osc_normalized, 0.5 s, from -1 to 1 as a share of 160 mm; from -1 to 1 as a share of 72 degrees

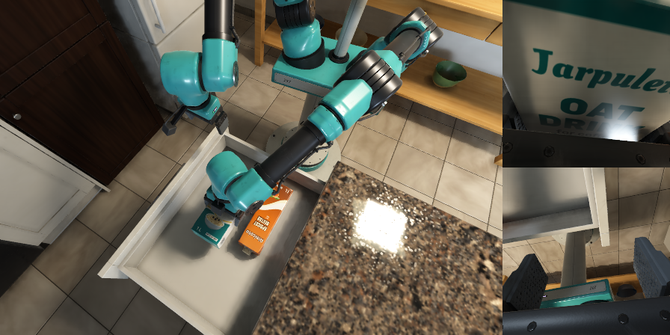R 606 -262 1005, -15 1 -99, -12 -99 0, 94. L 791 -131 858, 25 -3 -97, 11 99 -1, 90. Camera 931 27 1549, -39 -19 -90, -41 91 -1

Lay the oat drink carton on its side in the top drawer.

[0.000, 0.000, 0.000, 0.000, 0.000, 0.000, -1.00, -0.018, -0.013, -0.222, 0.006, 0.019, 0.001, -0.79]
